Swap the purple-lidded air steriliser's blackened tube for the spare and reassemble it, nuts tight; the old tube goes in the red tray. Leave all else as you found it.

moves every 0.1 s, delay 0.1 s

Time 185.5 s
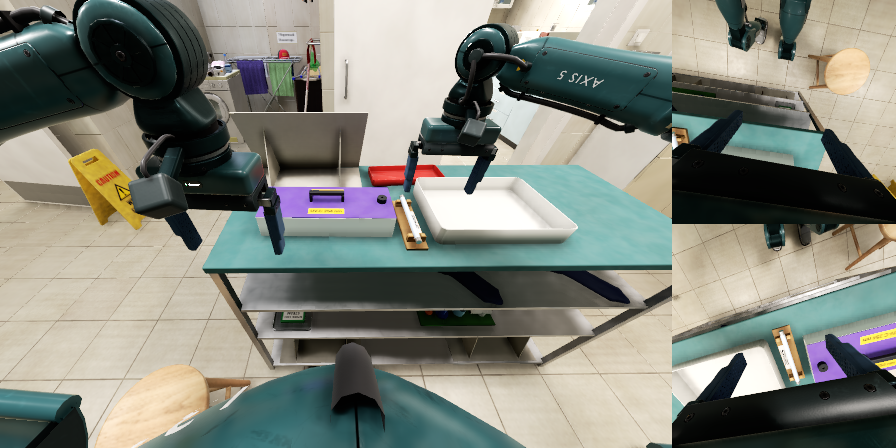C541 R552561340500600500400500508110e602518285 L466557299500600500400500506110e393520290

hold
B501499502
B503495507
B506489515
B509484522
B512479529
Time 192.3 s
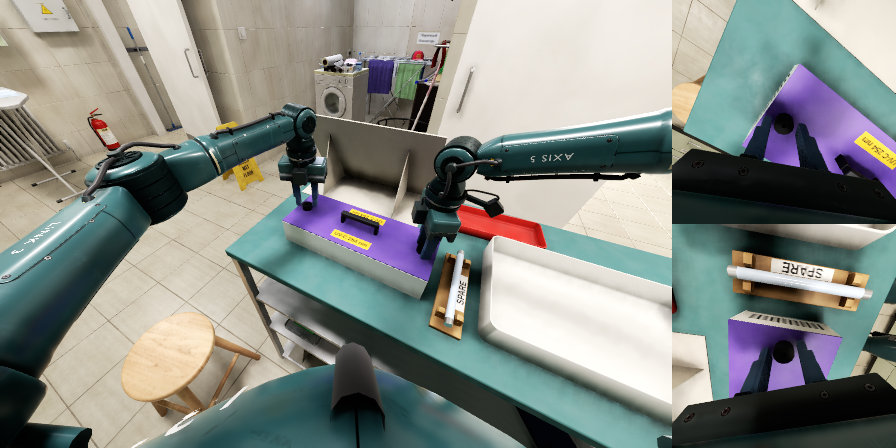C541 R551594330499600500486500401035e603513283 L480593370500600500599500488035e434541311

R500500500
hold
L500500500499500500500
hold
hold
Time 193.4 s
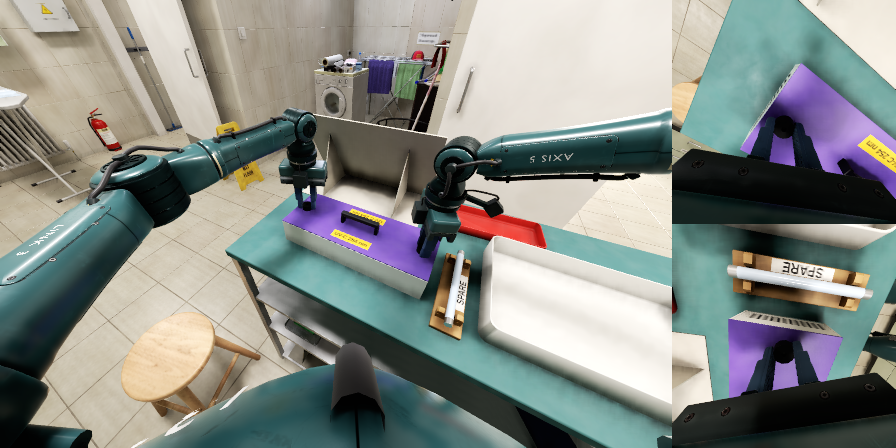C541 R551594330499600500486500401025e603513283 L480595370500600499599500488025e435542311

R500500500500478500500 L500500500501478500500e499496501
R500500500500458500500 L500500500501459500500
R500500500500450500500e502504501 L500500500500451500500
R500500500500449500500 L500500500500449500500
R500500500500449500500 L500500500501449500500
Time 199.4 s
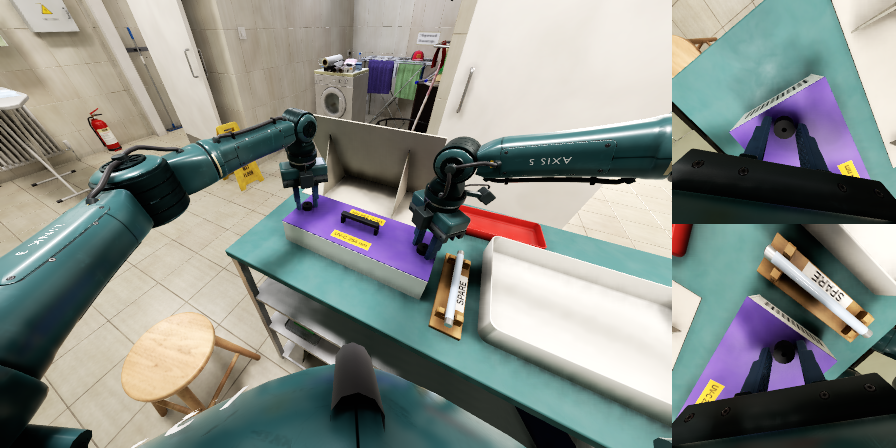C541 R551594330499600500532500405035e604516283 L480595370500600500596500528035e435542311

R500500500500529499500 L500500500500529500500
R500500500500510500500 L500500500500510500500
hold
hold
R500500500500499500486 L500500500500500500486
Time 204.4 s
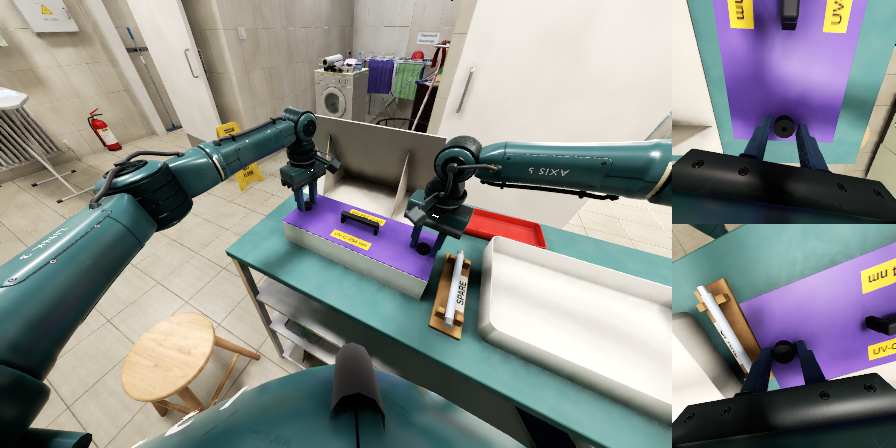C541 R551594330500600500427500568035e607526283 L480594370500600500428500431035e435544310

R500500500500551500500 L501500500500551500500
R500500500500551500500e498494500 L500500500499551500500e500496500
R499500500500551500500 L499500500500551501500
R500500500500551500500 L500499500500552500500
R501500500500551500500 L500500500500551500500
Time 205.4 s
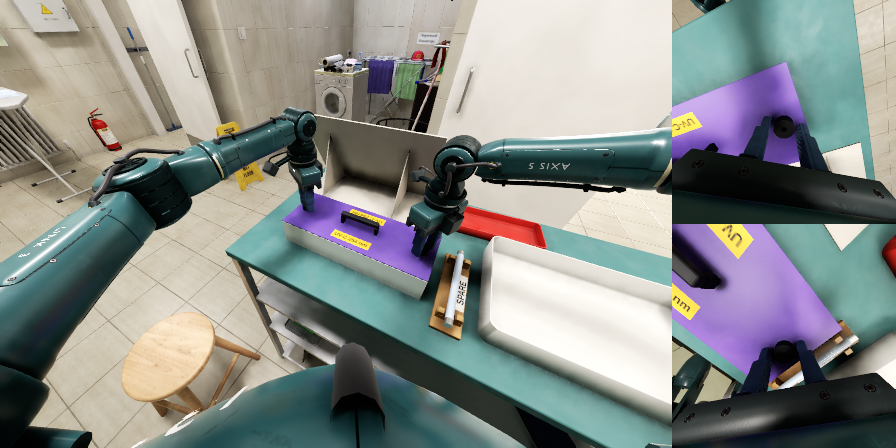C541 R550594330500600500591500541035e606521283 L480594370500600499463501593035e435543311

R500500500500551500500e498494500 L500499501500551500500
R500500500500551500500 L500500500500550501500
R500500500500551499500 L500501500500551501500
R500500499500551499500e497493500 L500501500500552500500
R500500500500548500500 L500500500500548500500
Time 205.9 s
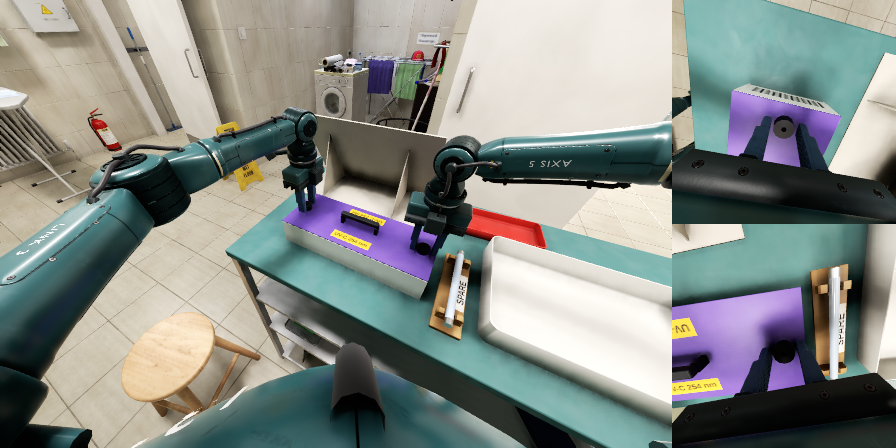C541 R551594330500600500585500447035e605519283 L480594370500600500557501582035e435542311

R500500500500529500500 L499500500500528500500
L500500500500509500500
R500500500500501500500
hold
R500500500500500500486 L500500500500500500486
hold
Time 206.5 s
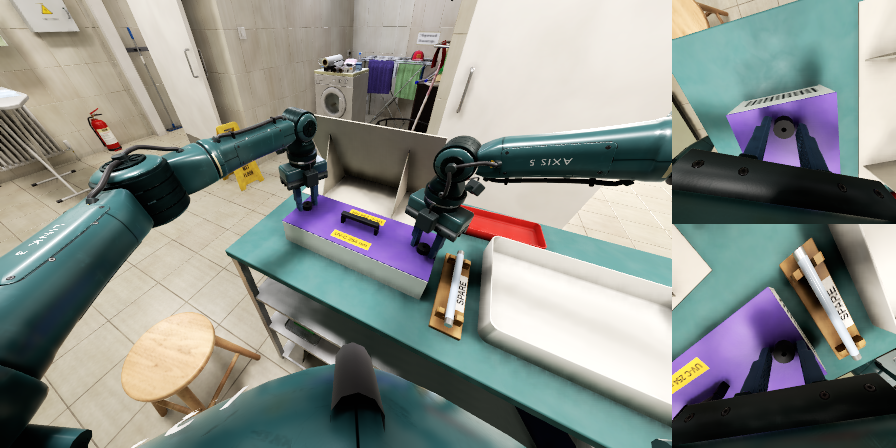C541 R551594330500600500561500421035e604517283 L480594370500600500582500557035e435542311

hold
hold
R500500500500496500500 L500500500500496500500
R500500500500478500493 L500500500500478500493
R500500500500459500500 L500500500500459500500
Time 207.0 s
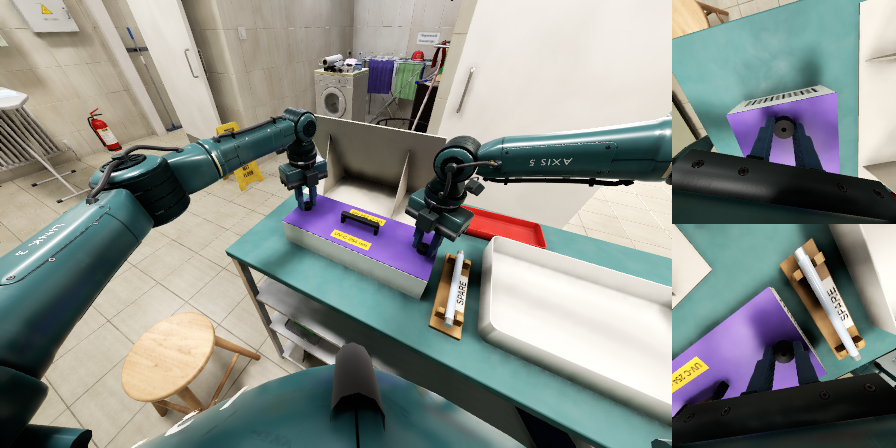C541 R551594330500600500563500422026e604517283 L480594370500600500581500559026e435542311

R500500500500451501504e502503500 L500500500500451500504e499498501
R500500500500448501500 L500500500500449500500
R500500500500448500500 L500500500501449500500
R500500500500449500500 L500500500501448500500
R500500500500450501500 L500500500500449499500
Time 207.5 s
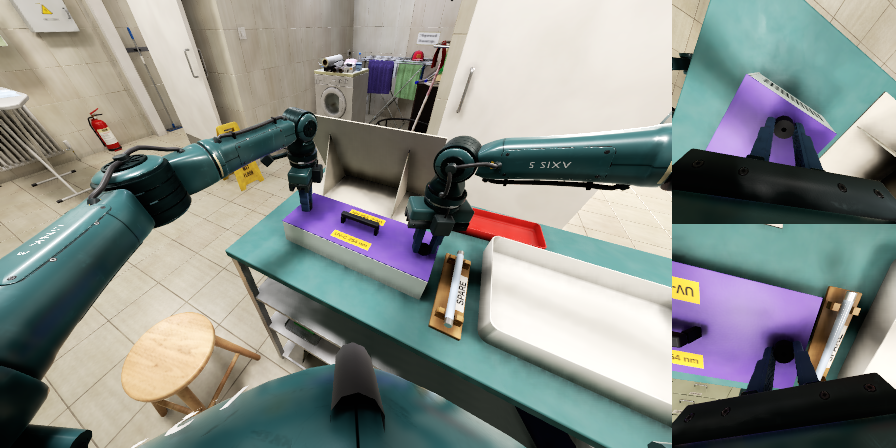C541 R551594330500600500600500501026e605520283 L480594370499600500505500600026e435543311

R500500500500448501500e501503500 L500500500500449499500e500499501
R499500500500448500500 L500500500500449500500
R499500500500449500500 L500500500500449500500
R500500500500448501500 L500500500500448500500
R500500500500449501500 L500500500501449500500e499499500
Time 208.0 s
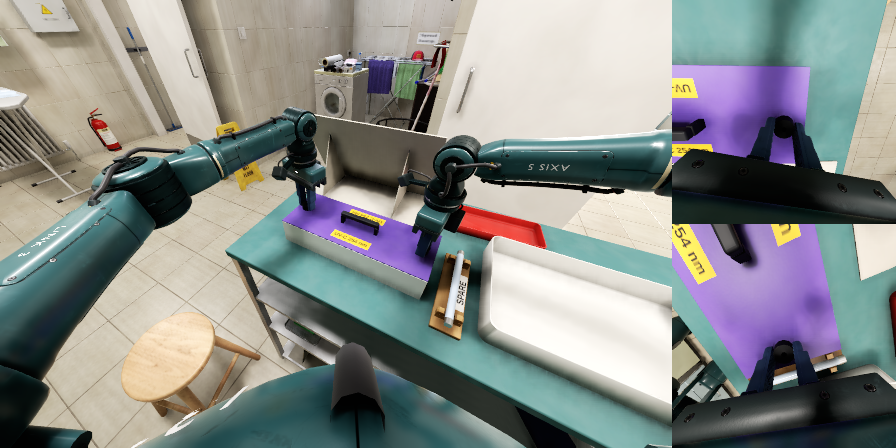C541 R551594330500600500563500578025e606522283 L480594370500600499426500567026e435543311

R500500500500449501500 L500500500501449500500
R500500500500449500500e501503500 L500500500500450499500
R500500500500449500500 L500500500500449499500
R500500500500448500500 L500500500501448499500
R500500500500449500500e500501500 L500500500501449500500
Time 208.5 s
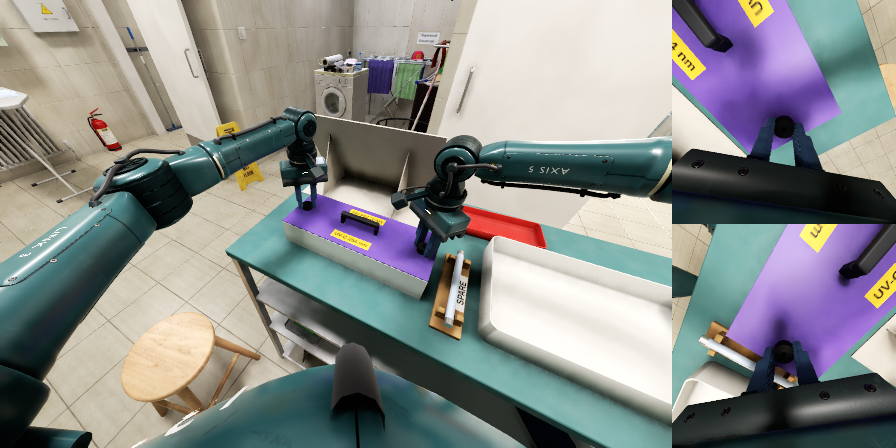C541 R551594330500600500460500592025e607525283 L480594370500600499406499466026e435544310

R499500500500449501500 L500500500500449499500
R499500500500449501500 L500500500501449499500e499499501
R499500500500449500500 L500500500501449500500
R499500500500448501500 L500500500501449500500
R500500500500449501500 L500500500501450499500
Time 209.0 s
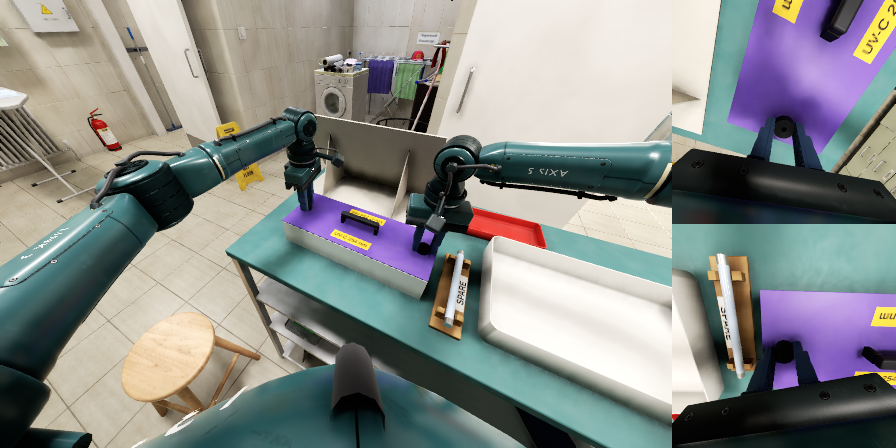C541 R551594330500600500402500518025e607526283 L480594370500600499476499403026e435544310

R500500500500449500500e500501500 L500500500501449499500
R499500500500453501500 L500500500501453500500
R499500500500470501500 L500500500500470500500e501498501
hold
hold
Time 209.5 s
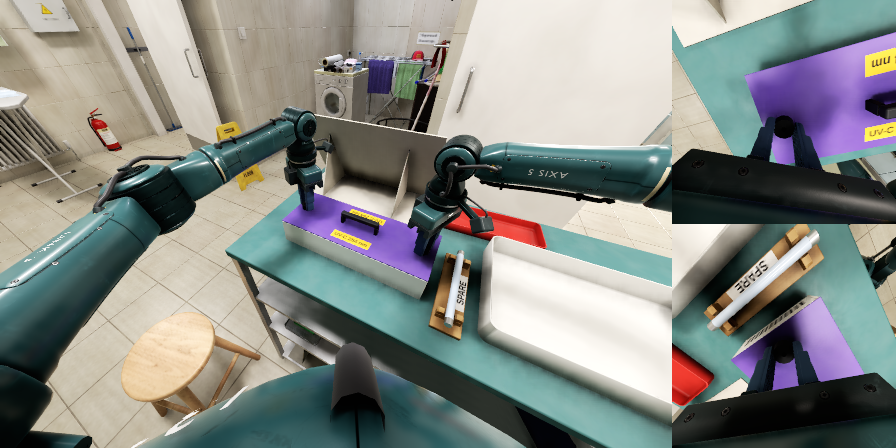C541 R551594330500600500421500439025e608528283 L480594370500600499556500417026e435545310

hold
R499500500500522500510 L500500500500522500510
R499500500500544500500 L500500500500544500500
R499500500500551500500e499495500 L500500500500550500500
R500500500500551500500 L500500501500550501500
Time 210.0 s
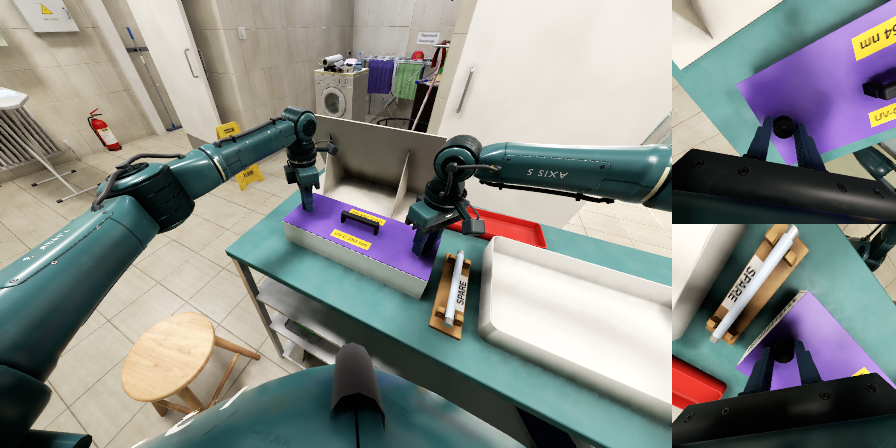C541 R550594330500600500406500466034e608528283 L480594370500600500527499404035e435545310

R501499500500550500500 L500499500500550501500
R501500500500550500500 L500500500500551500500e499495501
R500500500500552500500e499496500 L499500500500551500500
R499500500500551500500 L499500500500551500500
R500500500500551500500e499496500 L500500500499552500500
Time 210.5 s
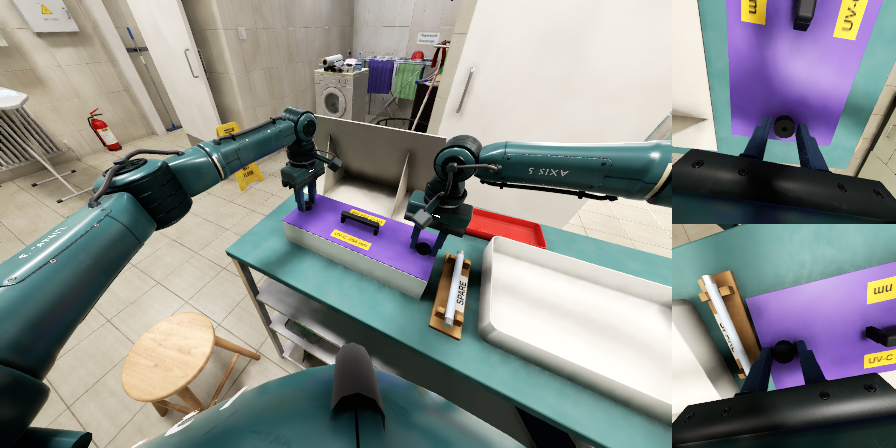C541 R550594330500600500419500559035e607526283 L480594370500600500436500424036e435544310

R501500500500551500500 L501500500499551501500
R500500500500551500500 L501500500500551501500
R500500500500551500500e498494500 L500500500500550500500
R500500500500551500500 L499500500500550500500
R500500500500551500500 L499500500500552500500
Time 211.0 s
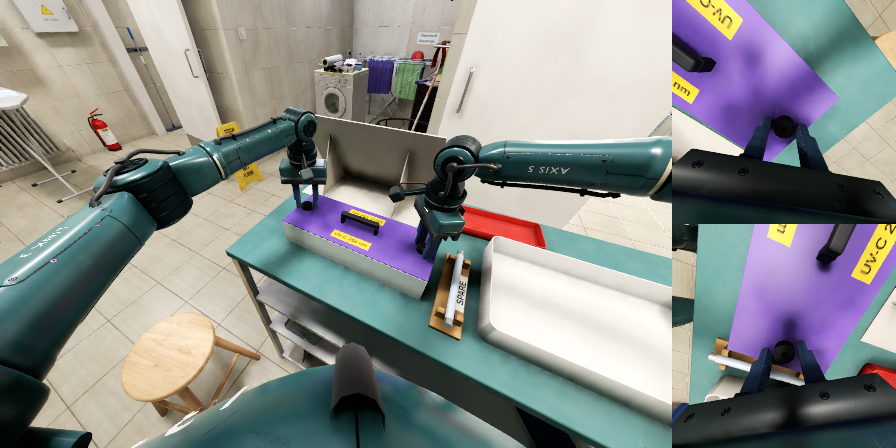C541 R550594330500600500494500600035e607524283 L480594370500600500400500501036e435544311

R500500500500551500500 L500500500500551501500e501496501
R500500500500551500500 L501500500500551501500
R500500500500551500500 L501500500500551500500
R500500500500551500500e497494500 L500501500499551500500
R500500500500551500500 L499500500500552501500
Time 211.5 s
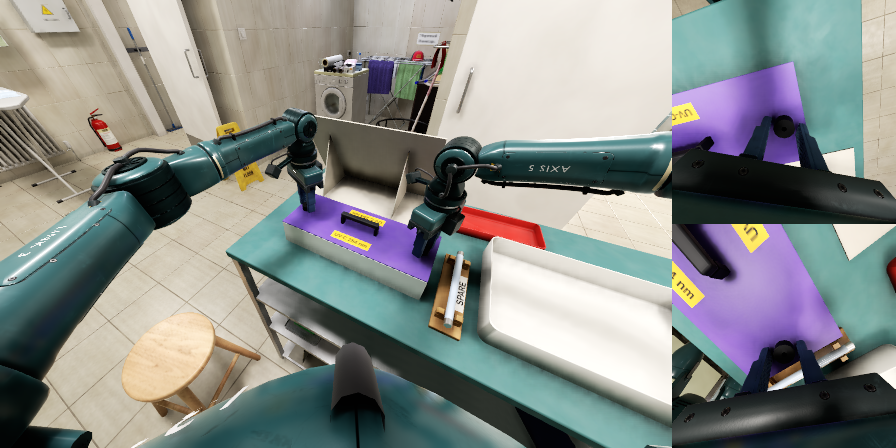C541 R551594330499600500580500560035e606522283 L480595370500600500446500584036e435543311

R500500500500551500500 L500499500500551501500
R500500499499551499500 L500499500500550500500e500497501
R500500500499550499500 L500500500500550500500
R500500500500551500500e497491499 L499501500500551500500
R500500500500548500500 L500501500499548500500
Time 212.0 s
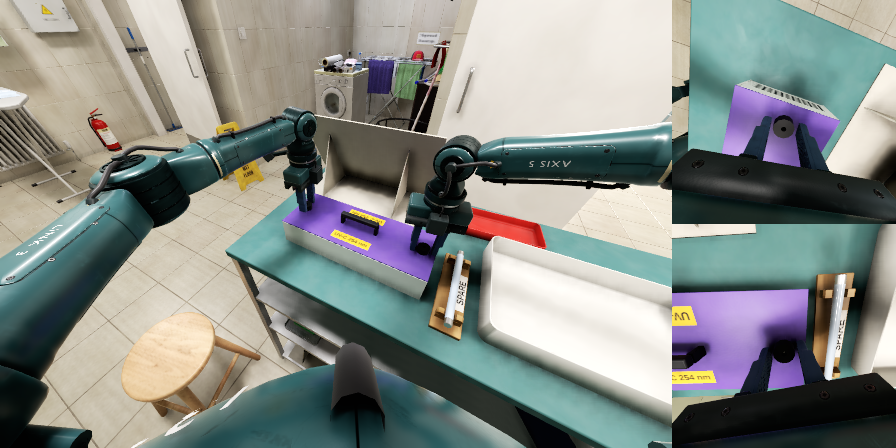C541 R550594330500600500594500467035e605519283 L480594370500600500539500592036e435542311

R500499500500530500500 L500500500500530501500
R500500500500510500500 L500500500500510500500
L500500500
L500500500500500500500
R500500500500500500486 L500500500500500500486
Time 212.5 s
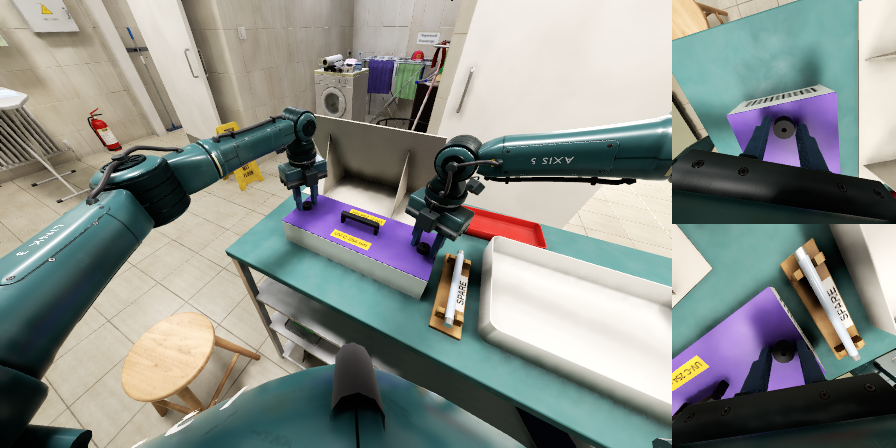C541 R550594330499600500562500422035e604516283 L480594370500600499582500557036e435542311

hold
hold
hold
R500500500500496500500 L500500500500496500500
R500500500500478500492 L500500500500478500492e501497501
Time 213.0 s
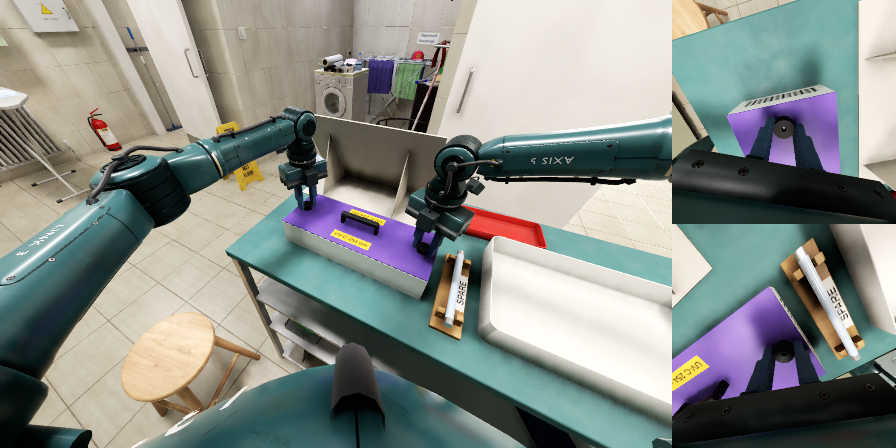C541 R550594330499600500562500422026e604516283 L480594370500600499582500557027e435542311

R500500500500459500500 L500500500500459500500
R500500500500452500500 L500500500501451500500
R500500500500450500500 L500500500500449500500
R500500501500449500500 L500500500500448500500e501500500
R500500501500450501500 L500500500501449500500
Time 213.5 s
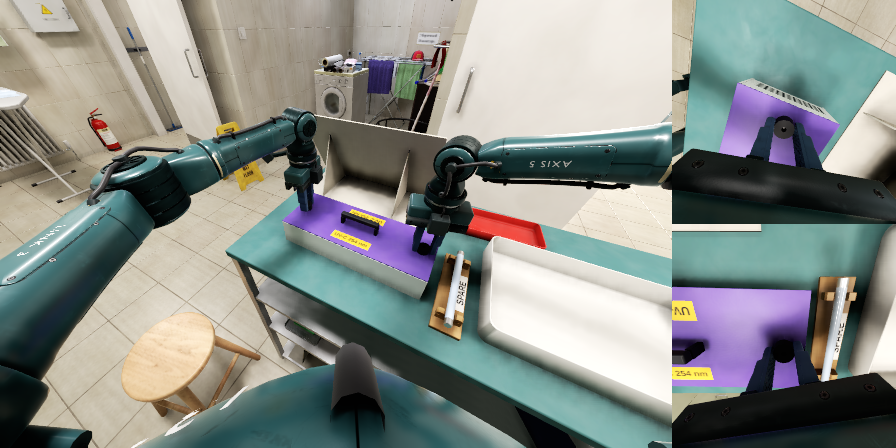C541 R551594330500600500598500482026e605519283 L480594370500600499524501597026e435543311

R500500501501451501500 L500500500501449500500
R500500501501450501500 L500500500500448500500e499500499
R499500501500449501500e501503499 L500500500500449499500
R499500500500449500500 L500500501501448500500
R499500500500450500500 L500500501501448500500
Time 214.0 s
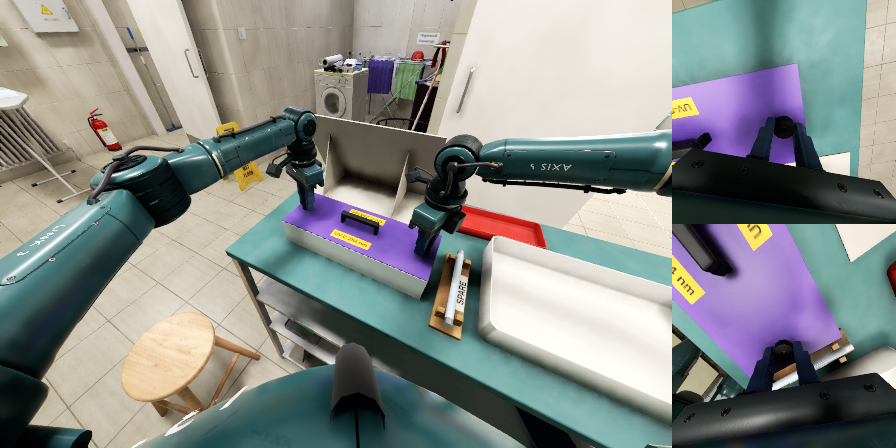C541 R551594330500600500571500570026e606522283 L480594370500600499433500574026e435542311

R499500500500450501500 L500500501501449499500
R499500500500450501500 L500500501501449499500e500500501
R499500500500450501500 L500500501500449499500
R499500500500449501500e500501500 L500500501500449499500
R499499500500450500500 L500499501501449500500
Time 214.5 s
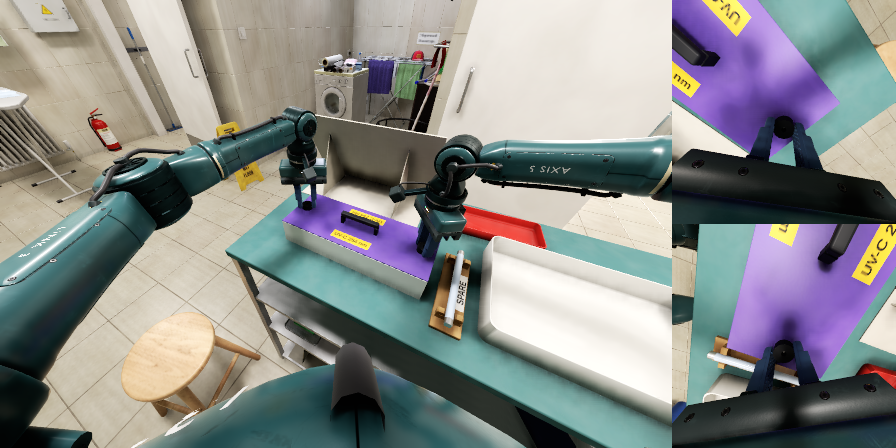C541 R551594330500600500483500598026e607525283 L480594370500600499401500484026e435544311

R499499500500450500500 L500499501501448500500e499500499
R499498500500450501500 L500498501501449499500
R499498500500449501500 L500498501501449499500
R500499500500449500500 L500499500501449500500e499499500
R500499500500450500500 L500500500500449500500
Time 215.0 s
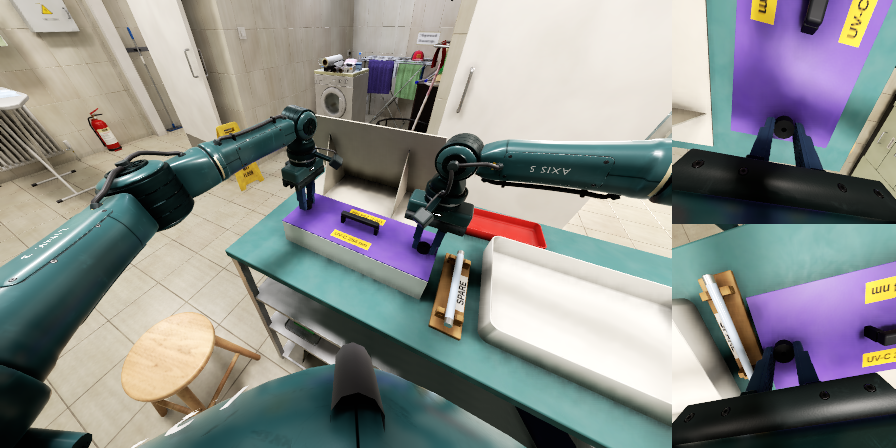C541 R551593330499600500409499542026e608526283 L480593370500600500458500409026e435544311

R500499500500453500500 L500499500500452499500
R500500500500472500500e500499500 L500499500500471500500
L500500500500489500500
R500500500500499500500 L500500500
hold
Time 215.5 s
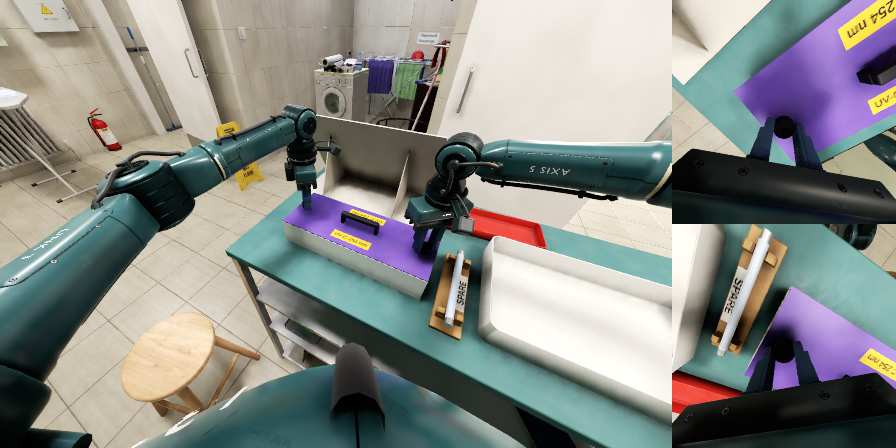C541 R551593330499600500402499479026e608527283 L480593370500600499523499403026e436544311

R500498500500502500500 L500498500500502500500
R499488499500513500500 L499490500500506500500
R498478495500526500500 L497482500500511500500
R492480484500537499500 L487481502500517500500
R485487475500543499500e500485496 L476484504500521500500
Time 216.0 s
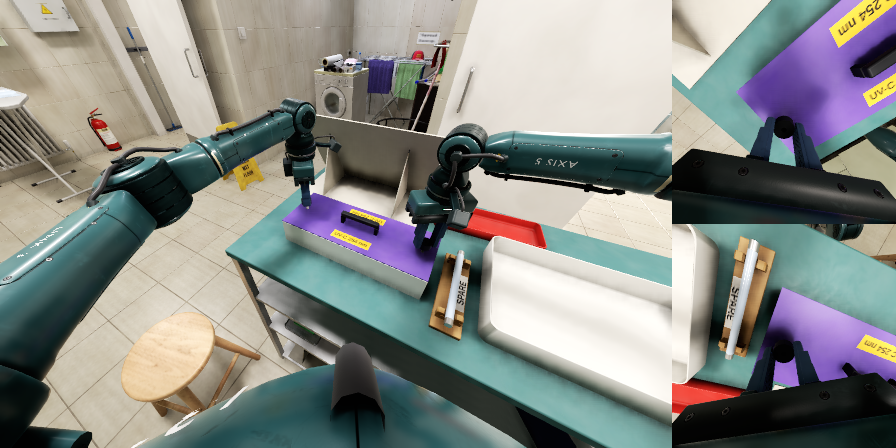C541 R550589330499600500400499493026e608524282 L480590370500600500517500401026e435543310

R482494469500545500500 L467492505500523500500
R481498466500545500500 L464501505500523501500
R481503466500545500500 L470513505500523501500
R482508468500546501500e494493502 L476524505500524501500
R486518475499546501500e494498505 L485532503500523501500e490511498
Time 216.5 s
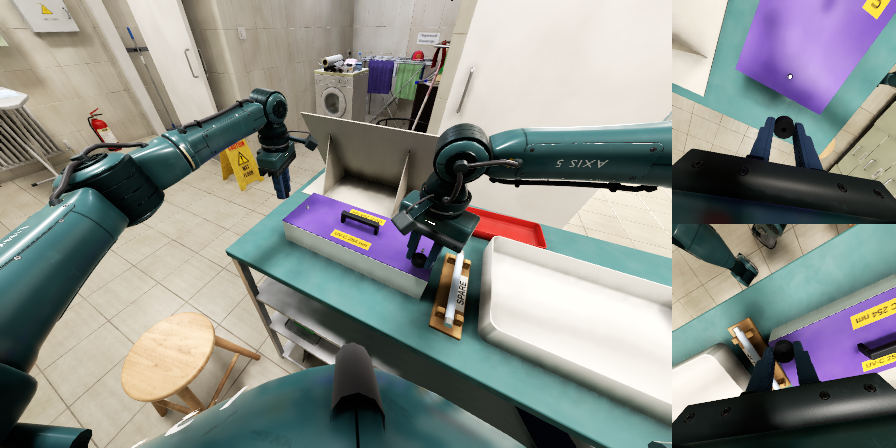C541 R540585313501600501433500574026e607519281 L464587373500600500471500404026e425542309

R490528483499546501500e492506508 L495536501500523500500
R495536491500545500500e494511509 L500536500500523500500
R499538497500544500500e494515509 L500534500500520500500
R500537499500538500500e496517508 L500528500500512500500
R500535500500528500500e494516508 L500522500
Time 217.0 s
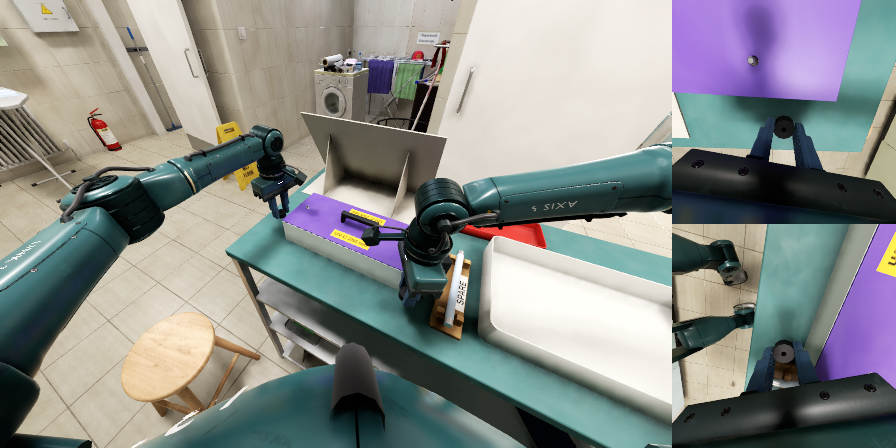C541 R536601304500600500513500599026e604522285 L460606373500600500434500425026e424549308

R500528500500515500500 L500516500
R500518500 L500511500
R500509500 L501505500
hold
L500501500
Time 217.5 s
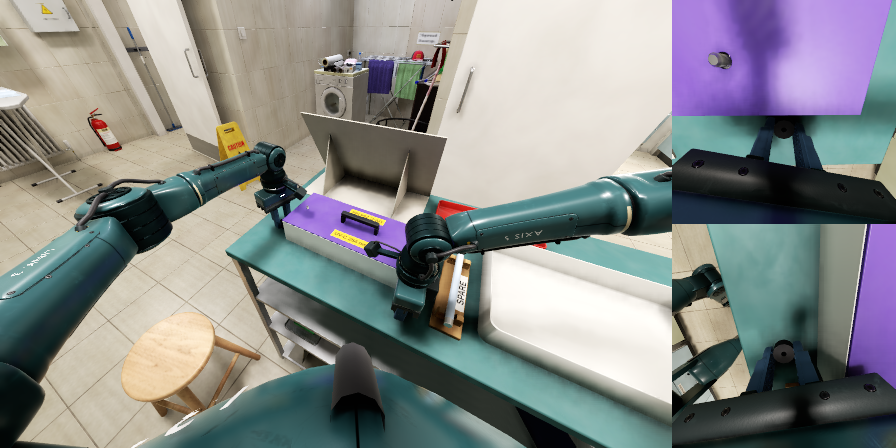C541 R536614304500600500539500592026e602528288 L460614373500600500431500427026e425553307

hold
R500501500500500500510 L500501500500500500510
R500501500500500500509 L500501500500500500509
hold
hold
R500497500 L500497500
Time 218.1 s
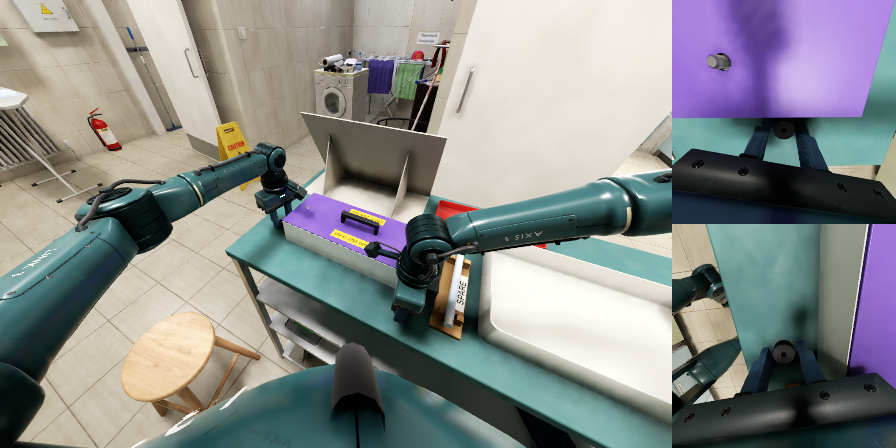C541 R536614305500600500539500592035e602529288 L460614373500600500431500427035e425553307

R500486500 L500486500
R500474500 L500472500
R500463500500501500500 L500460500500499500500
R502457500500503500500 L500454500500497500500
R508456499500503500500 L503452499500496500500
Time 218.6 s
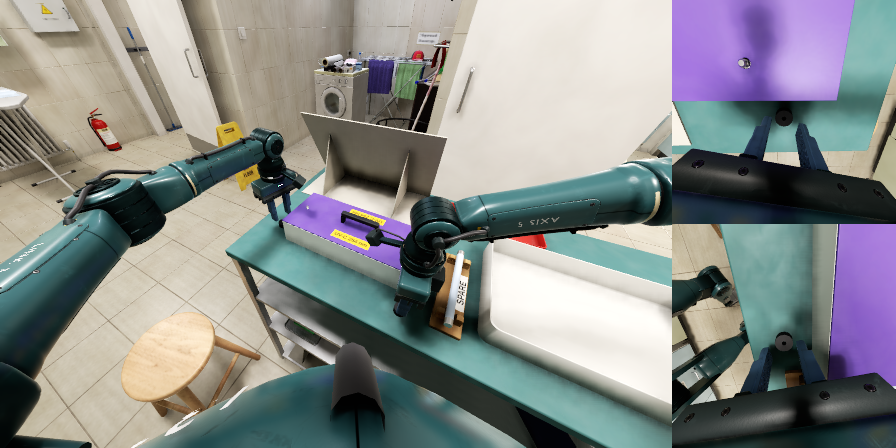C541 R536604304500600500539500592035e603523286 L460603373500600500432500427035e423549308

R516460498500503499500 L508455496500496500500e502478502
R528469496500503499500 L521463491500496500500e506480503
R538480494500503500500 L533475486500496500500
R543489493499503500500e532503463 L542487483500496500500
R542493493499503500500e528505463 L545495482500496500500
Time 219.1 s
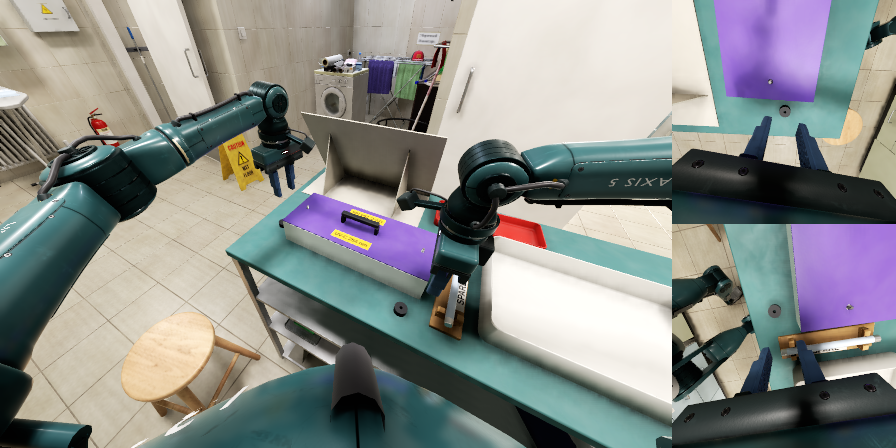C541 R548584302500600501545499589035e615517272 L469581370500600501438500422035e426538309

R534496494500503500500 L544500481499496500500
R525497496500503499500 L544500481499496500500
R514498498 L545499481500496499500
L545500481500497499500
L544500482500497500500e528498501
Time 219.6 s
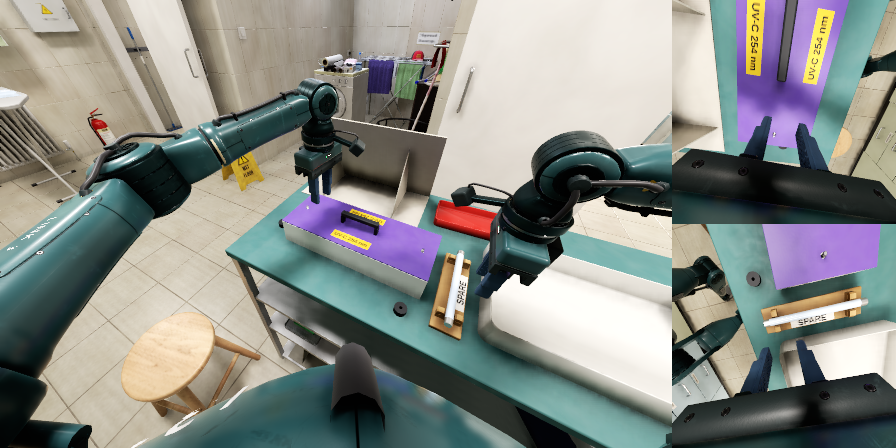C541 R564582299500600500549500587035e626520257 L494580359500600500444500417035e438539311

L542500483500496500500e529497500
L535500486500496500500e526498498
L526500489500496500500e519499498
L513499495
L504499498
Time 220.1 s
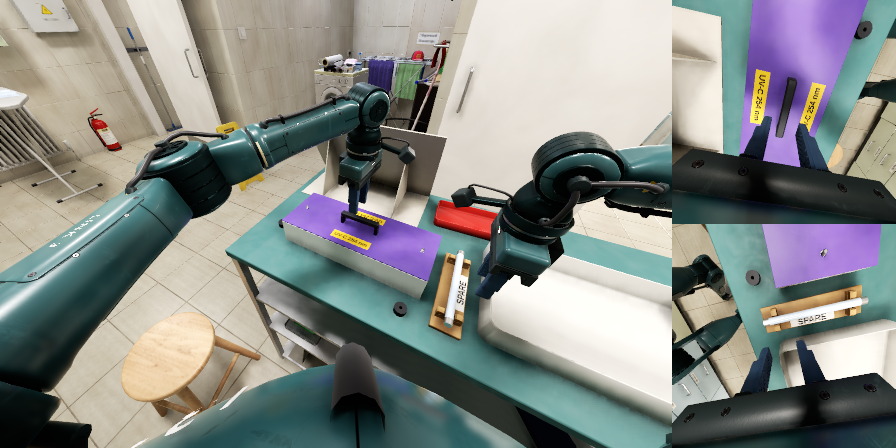C541 R564582299500600500549500587035e625520258 L513580351499600500449500414035e452538311

hold
hold
hold
L500514500500500499500
L499528499
L499530499
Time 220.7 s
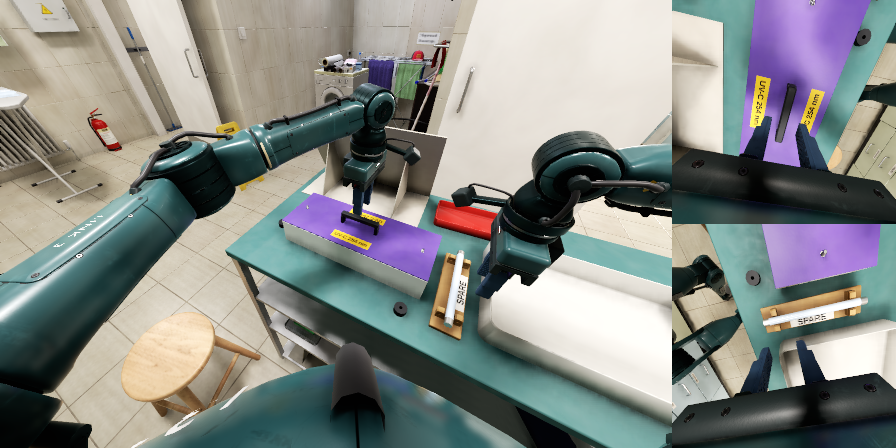C541 R564582299500600500549500587035e625520258 L515582350500600500451500413035e453539311

L500524500
R500500500 L500515500500501500500
hold
hold
hold
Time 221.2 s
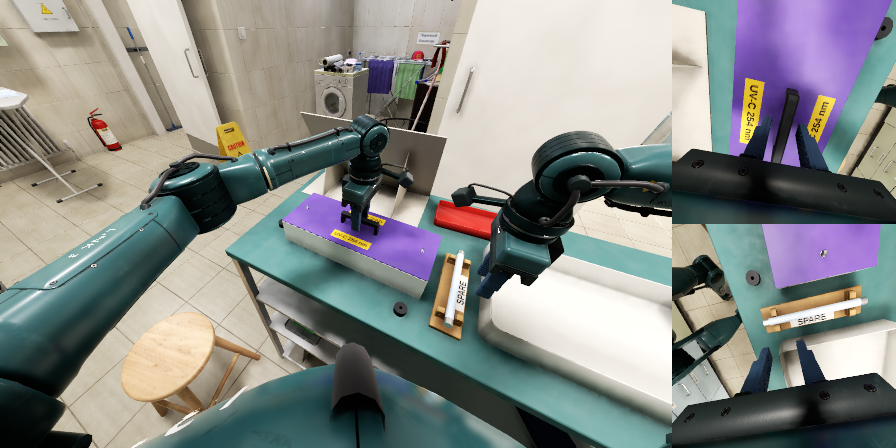C541 R564582299500600500549500587035e625520258 L515593350500600500450500413035e451545310

hold
hold
hold
L500500500500500500465
hold
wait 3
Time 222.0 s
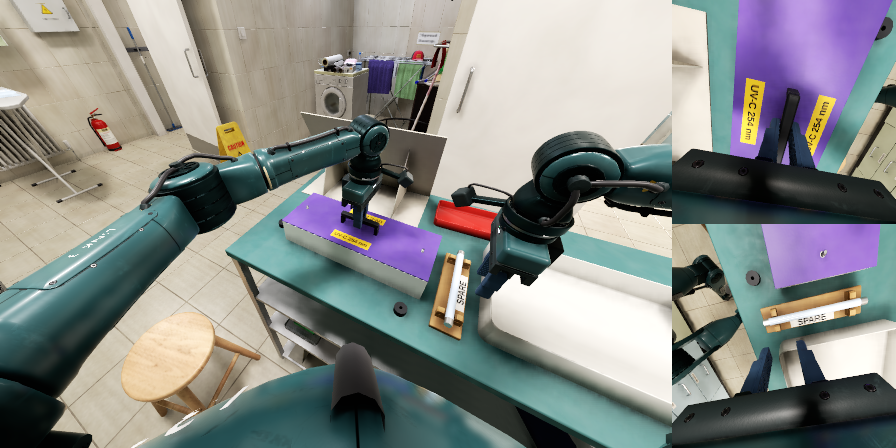C541 R564582299500600500549500587035e625520258 L515593350500600500450500413014e451545310

hold
L500496500
L500490500
R500500500 L499479500
L496469500500501500500
L486468500500504500500e486482502
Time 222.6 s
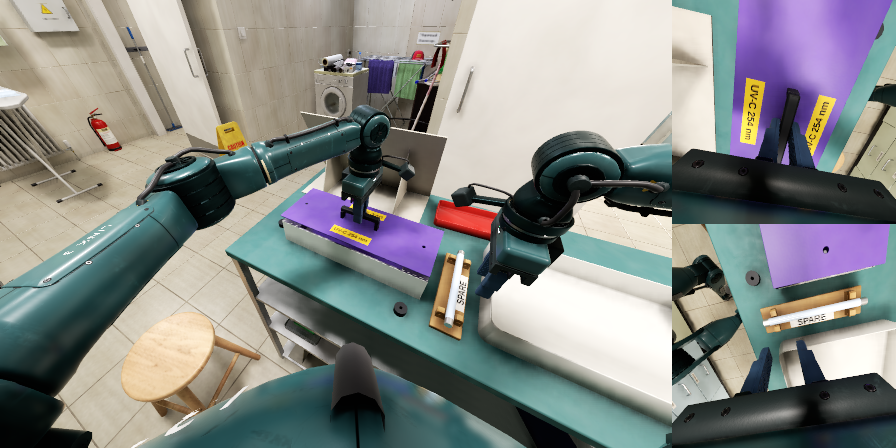C541 R564582299500600500549500587035e625520257 L514587350500600500450500414014e451543310

L471477499500510500500
R494500506 L459488500500513500500
R485501516 L456494500500513500500
R476502525500501500500 L455497500499513500500
R469502532 L455498500499514500500
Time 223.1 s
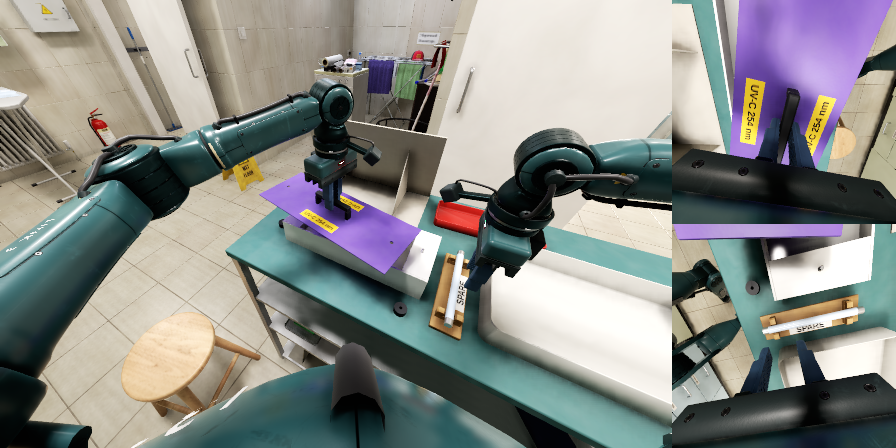C541 R561582303500600500549500587035e623519262 L498578350501600501435501424014e436539311

R465503535 L454498500500514501500e461499491
R464503536 L455498499500513501500e463498489
R465502537 L455497499500514500500e465500488
R466502536 L456498500499514500500e467502486
R465503536 L456498500500513500500e468499485
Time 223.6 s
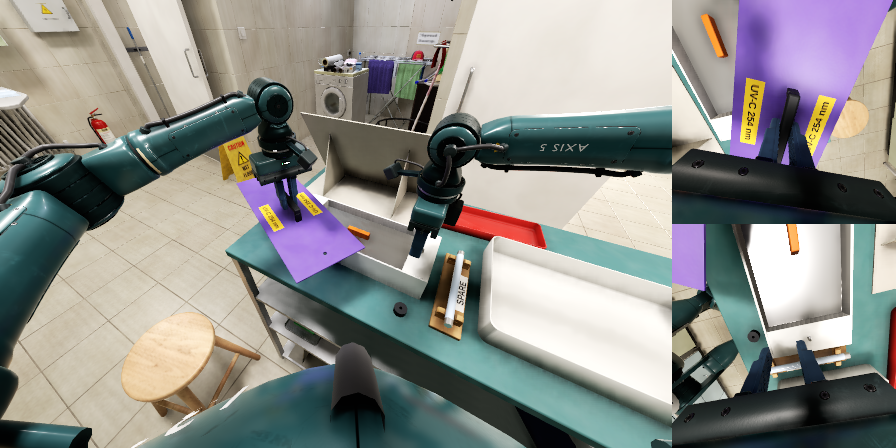C541 R541584324501600500550500587035e605516283 L470578350501600500415501448014e414540305

R465502537e458502525 L456497500500513500500
R466502536501501501500 L460497500500513501500
R466502536 L467498500500513501500
R470503532 L479499500500510500500
R477502525 L491498500500505500500
